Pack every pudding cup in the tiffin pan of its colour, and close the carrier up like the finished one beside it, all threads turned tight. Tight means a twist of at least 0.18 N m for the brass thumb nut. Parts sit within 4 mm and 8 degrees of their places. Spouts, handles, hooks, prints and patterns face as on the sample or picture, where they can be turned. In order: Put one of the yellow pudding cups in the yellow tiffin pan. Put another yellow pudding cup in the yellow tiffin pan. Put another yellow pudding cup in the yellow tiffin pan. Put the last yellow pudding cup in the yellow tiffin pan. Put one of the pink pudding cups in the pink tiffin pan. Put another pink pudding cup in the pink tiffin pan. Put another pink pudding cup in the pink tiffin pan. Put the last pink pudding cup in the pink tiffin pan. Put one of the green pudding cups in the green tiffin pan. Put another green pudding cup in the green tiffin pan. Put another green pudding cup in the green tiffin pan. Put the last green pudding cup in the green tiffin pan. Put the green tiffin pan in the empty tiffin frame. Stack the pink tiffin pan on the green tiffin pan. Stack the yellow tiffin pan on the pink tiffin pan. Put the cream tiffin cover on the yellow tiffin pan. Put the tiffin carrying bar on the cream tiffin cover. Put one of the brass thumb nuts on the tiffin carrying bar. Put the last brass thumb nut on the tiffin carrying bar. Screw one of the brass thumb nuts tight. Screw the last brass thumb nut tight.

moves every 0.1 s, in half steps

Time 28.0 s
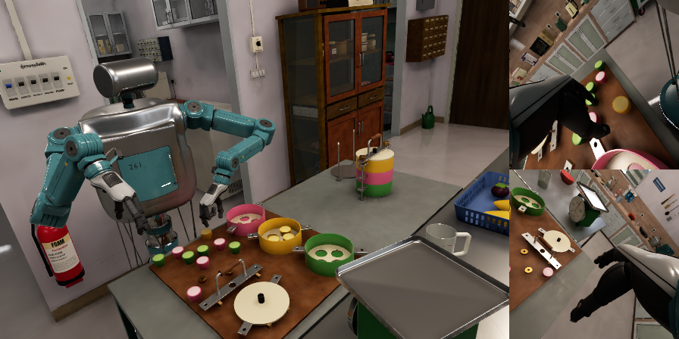C523 R410605435499600500578500437096t515488623i521606624m504606625e340606462 L442657515501600500563500577034t515487624i515420626m506457574e498602593

L429542519
L461546512
L485540505
L499524502
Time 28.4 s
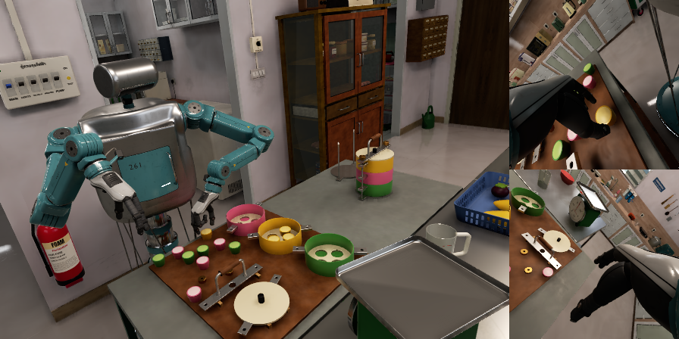C523 R410605435500600500578500437096t515488623i521606624m504606625e340606462 L435666517500600500563500578034t515487624i515420626m506457574e495609592

hold
hold
hold
L501512498500498500500t501495500i500505500
L500524500
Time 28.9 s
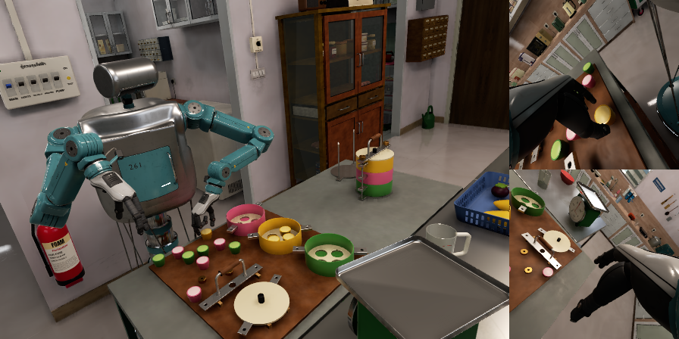C523 R410605435500600500578500437096t515488623i521606624m504606625e340606462 L435667517500600500563500578033t515486624i515421626m506457574e494609592

L500526500t501495500i500505500
L500518500t500496500i500506500
L500510500t500496500i500506500
Lt500496500i500506500
